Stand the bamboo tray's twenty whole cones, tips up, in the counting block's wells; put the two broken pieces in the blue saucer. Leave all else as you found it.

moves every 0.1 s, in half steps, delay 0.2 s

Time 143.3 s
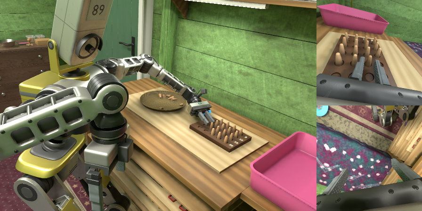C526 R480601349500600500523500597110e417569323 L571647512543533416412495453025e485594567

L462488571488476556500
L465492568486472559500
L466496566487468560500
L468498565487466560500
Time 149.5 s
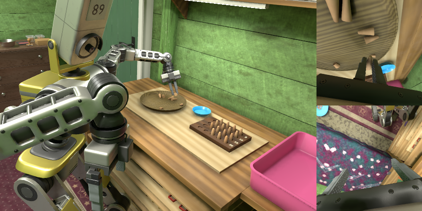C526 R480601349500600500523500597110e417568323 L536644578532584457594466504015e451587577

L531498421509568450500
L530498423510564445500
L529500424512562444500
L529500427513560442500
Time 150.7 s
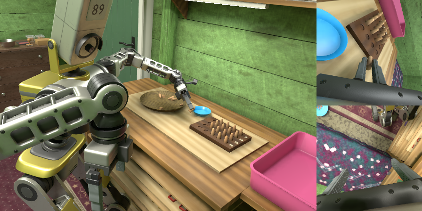C526 R480601349500600500523500597110e417568323 L556643528541551425451443434015e465590575

L526502430512530444500
L526502430510526445500
L526502430511524448500
L527506436510520455500
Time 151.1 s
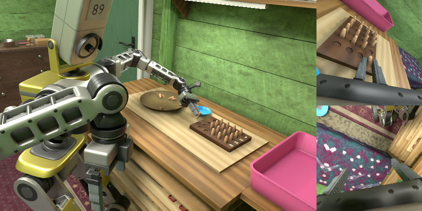C526 R480601349500600500523500597110e417568323 L561643515542542419422471444015e474591572

L524512442508514467500e550504480
L518516458504508480500
L514514472
hold
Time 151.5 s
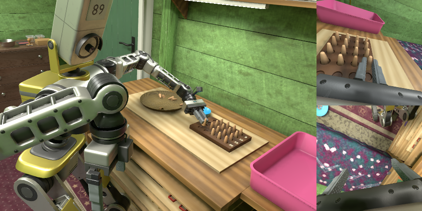C526 R480601349500600500523500597110e417569323 L566645502542534416411498454015e484592568

L501504496
L500500500
hold
L500500500500500500490
L500506497503500500500
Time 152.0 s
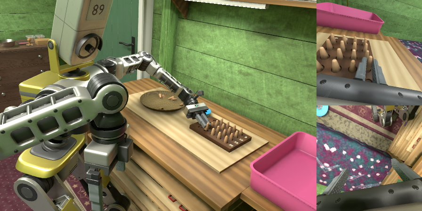C526 R480601349500600500523500597110e417569323 L567647499543534416411500455015e485592567

L501512496507500498500
L501514498
L500514500
L500510500
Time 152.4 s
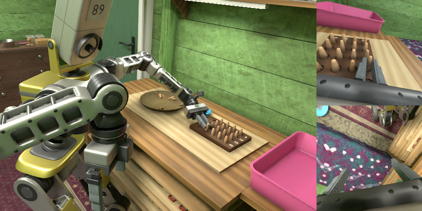C526 R480601349500600500523500597110e417569323 L567648499543536417411502455014e486592567

L500504500500500500510
hold
hold
hold
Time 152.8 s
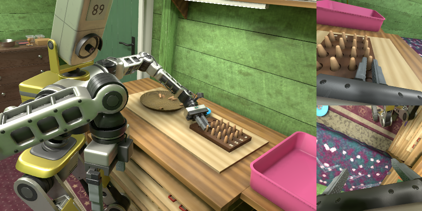C526 R480601349500600500523500597110e417569323 L567650499543536417411502455024e486593567

hold
hold
L492492515
L485484532
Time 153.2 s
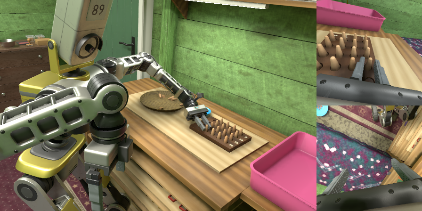C526 R480601349500600500523500597110e417569323 L567650499543536417411502455024e486593567

L478476553501500508500
L476474567503498521500
L477480575505494534500
L475486577506490542500
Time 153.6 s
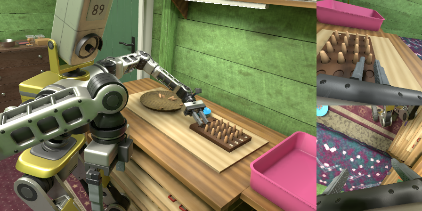C526 R480601349500600500523500597110e417569323 L563645511540541418412494454024e479591571

L477492581509486550500
L478494587512482556500
L474498594516478564500
L473500601520472568500
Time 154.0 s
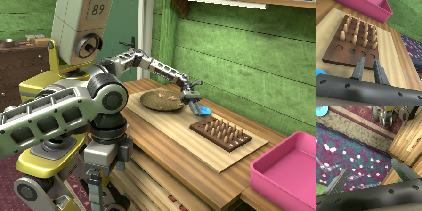C526 R480601349500600500523500597110e417569323 L558643529530560426425467443024e472590573

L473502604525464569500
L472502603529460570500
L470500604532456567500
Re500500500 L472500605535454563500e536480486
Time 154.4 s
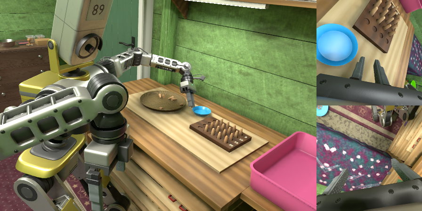C526 R480601349500600500523500597110e417569323 L552644548513581442460451423024e474589573

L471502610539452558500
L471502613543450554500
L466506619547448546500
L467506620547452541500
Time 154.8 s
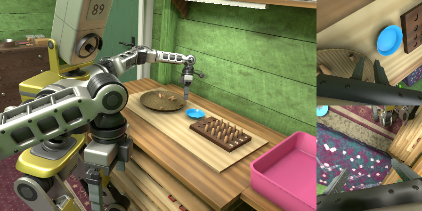C526 R480601349500600500523500597110e417569323 L546644572491594468510469406024e482585569

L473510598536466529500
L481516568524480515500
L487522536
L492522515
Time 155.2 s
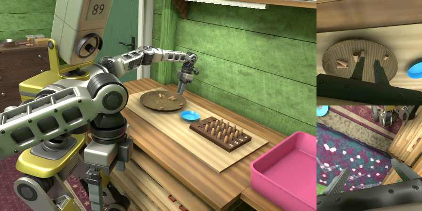C526 R480601349500600500523500597110e417569323 L540646593477597488539498408024e489585565

L497514503500500500500
hold
hold
hold
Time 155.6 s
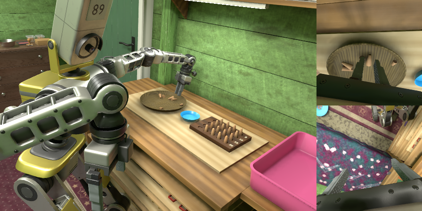C526 R480601349500600500523500597110e417569323 L539649594476597489540500408024e490586565

L497516497500502500500
L495530496
L493534496500502500500
L493530496
L494520498
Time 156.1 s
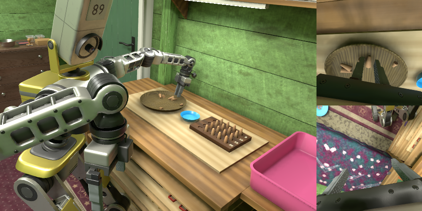C526 R480601349500600500523500597110e417569323 L538653594476597490539500408024e489587565

L497510500
L500504500
hold
hold
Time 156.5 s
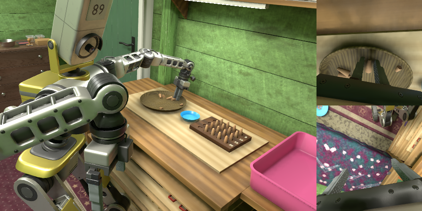C526 R480601349500600500523500597110e417569323 L537657594476597490538500408024e488588566

L500500500500500500485
hold
hold
hold
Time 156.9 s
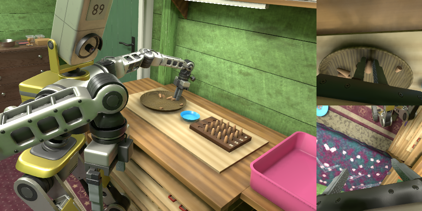C526 R480601349500600500523500597110e417569323 L537657594476597490538500408011e488588566

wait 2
L500482500500500500497
L502464494498502499506
L518450473485514490500
L535446451467530480500
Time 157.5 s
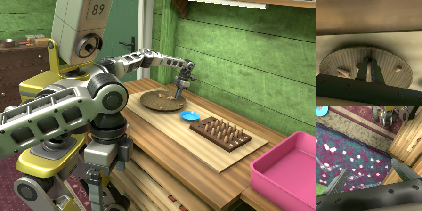C526 R480601349500600500523500597110e417569323 L537654593477597490538500408011e487587566

L549458429457542468500
L555476415452550458500
L556488414451550449500
L557494417454548444500
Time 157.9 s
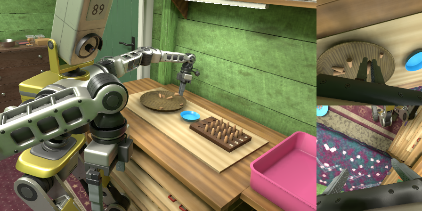C526 R480601349500600500523500597110e417569323 L546644579491594467507467406011e486586567

L556496421459546438500
L554496423462544435500
L553496424465538430500
L554496423468534424500
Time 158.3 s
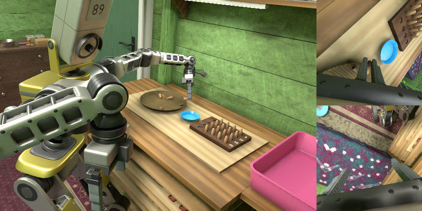C526 R480601349500600500523500597110e417569323 L557643564510581442463449422011e486589567

L554494423473530421500
L557494420476524421500
L558492415479518421500
L558494415483512422500e522524484
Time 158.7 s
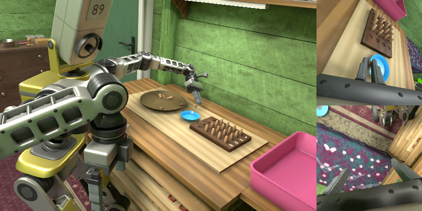C526 R480601349500600500523500597110e417569323 L568642547531554422422467447011e486594567

L553498421488508434500e527526478
L546502432492504451500
L532510451495500472500
L519514469
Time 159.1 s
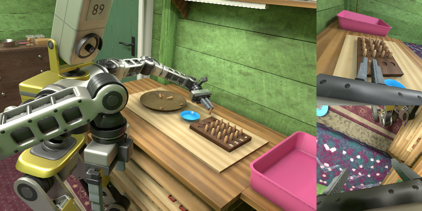C526 R480601349500600500523500597110e417569323 L580641530544525414410506456011e491600562

L508510485
hold
hold
hold
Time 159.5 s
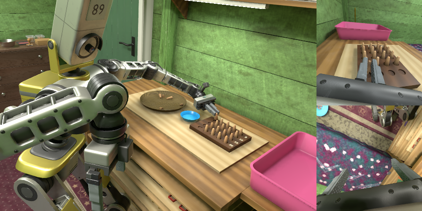C526 R480601349500600500523500597110e417569323 L583643524546520413411512456011e493602560

hold
L500500500496500510500
L502500501490498521500
L503500500489498525500
L501502498487498524500
L501506498492498515500
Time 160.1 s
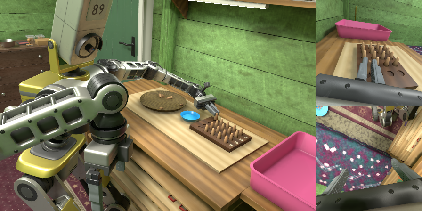C526 R480601349500600500523500597110e417569323 L584643525544521413411499455011e494602560

L500512500
L500516500
L500514500
L500508500
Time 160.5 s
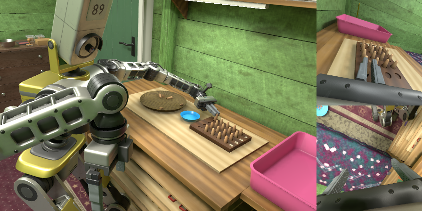C526 R480601349500600500523500597110e417569323 L584644524544521412412492454011e496603558

L500504500
hold
hold
hold
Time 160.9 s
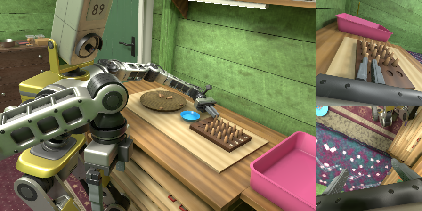C526 R480601349500600500523500597110e417569323 L584646524544521412412492454011e496604558

L502500501500500500514
hold
hold
hold
hold
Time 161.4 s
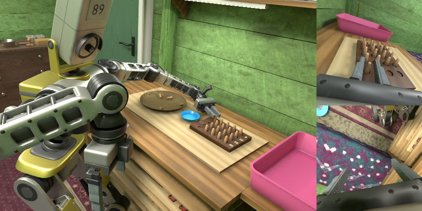C526 R480601349500600500523500597110e417569323 L584646524544521412412492454025e496604558

hold
L492496515
L481490531503500500500
L460486558516500490500
L443486575533502481500
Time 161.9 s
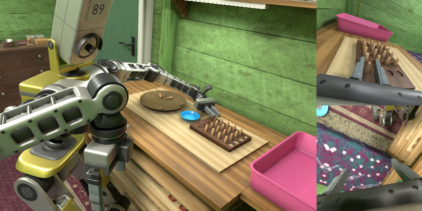C526 R480601349500600500523500597110e417569323 L583646526544521413412492454025e494603559

L435490581552504471500
L433496574566508467500
L435498571574512467500
L438500568574516469500
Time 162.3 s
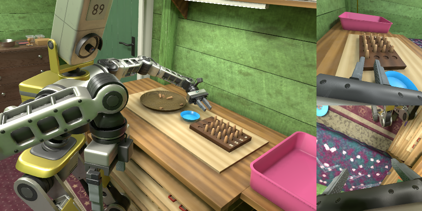C526 R480601349500600500523500597110e417569323 L569643544548542422412525459025e478594571

L442502563573522474500
L445502563574526477500e432482517
L445502563574530482500e435488510
L445502563574532488500e445484505
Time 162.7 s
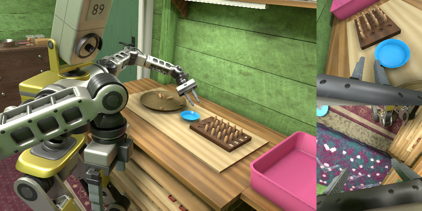C526 R480601349500600500523500597110e417569323 L558643556549565442417554490025e461587576

L445502563573536492500e455480503
L443502565572540497500e455480500
L441502565571542501500
L438504568570542508500
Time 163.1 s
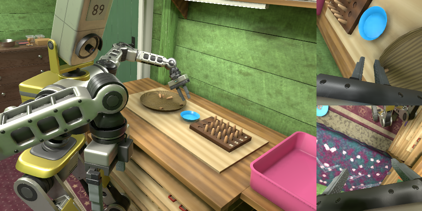C526 R480601349500600500523500597110e417569323 L545643571545586475428551547025e449583577

L436504574568544514500
L434508575562542517500
L445512563546530514500
L461516548526518510500
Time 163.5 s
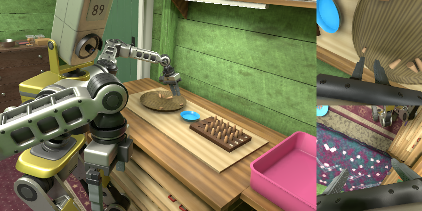C526 R480601349500600500523500597110e417569323 L531645586535593508447513584025e442578576

L482520530512508505500
L495520514
L502512504
hold
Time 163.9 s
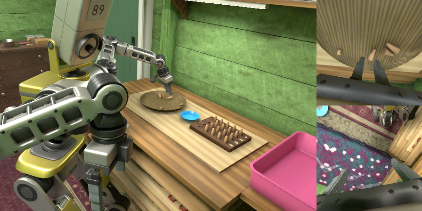C526 R480601349500600500523500597110e417569323 L526648593532593517454500589025e440576576

hold
L493508502500512500500e492508501
L489514506500524500500
L493518508500518500500
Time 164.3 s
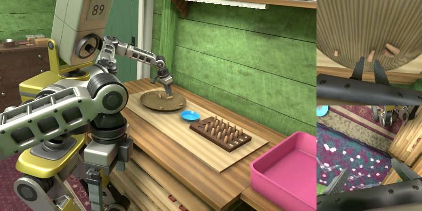C526 R480601349500600500523500597110e417569323 L526649594532593516457500590025e439577576

L502520504
L509524502
L509526502
L507520501
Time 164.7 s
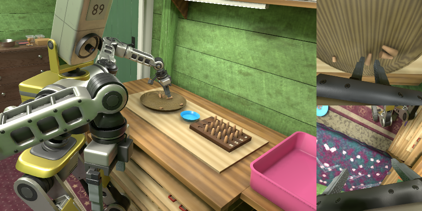C526 R480601349500600500523500597110e417569323 L525653595534593513464500593025e440578576

L504510501
hold
hold
L500500500500500500486
